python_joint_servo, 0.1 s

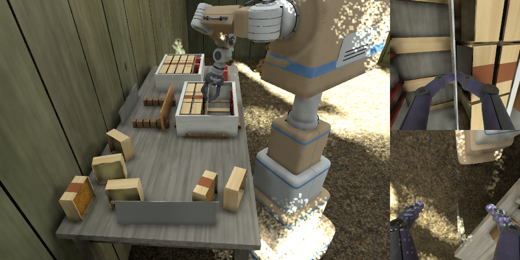R joints 107 47 -115 118 -73 4 78, 339 -315 236, 0 0 -100, 16 99 0, 111, tips 0 -64 146, 0 64 146. L joints 87 6 -125 82 -66 -10 42, 415 205 104, 16 24 -96, 58 76 29, 0, tips 0 9 146, 0 -7 146. Torso joints 634. Base. Camera -519 860 728, 69 -42 -58, -54 -84 -4
right.servo_j([1.864, 0.828, -2.014, 2.061, -1.277, 0.063, 1.364])
right.gripper.move(0.111)
right.move_thumb(0.000, -0.064, 0.146)
right.move_index(0.000, 0.064, 0.146)
left.servo_j([1.517, 0.096, -2.186, 1.428, -1.156, -0.182, 0.725])
left.gripper.move(0.000)
left.move_thumb(0.000, 0.009, 0.146)
left.move_index(0.000, -0.007, 0.146)
torso.move(0.634)
base.move(0.000, 0.000, 0.000)

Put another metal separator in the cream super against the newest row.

right.move_thumb(0.000, -0.064, 0.147)
left.servo_j([1.515, 0.096, -2.187, 1.426, -1.154, -0.182, 0.724])
left.gripper.move(0.006)
left.move_thumb(0.000, 0.013, 0.145)
left.move_index(0.000, -0.012, 0.146)
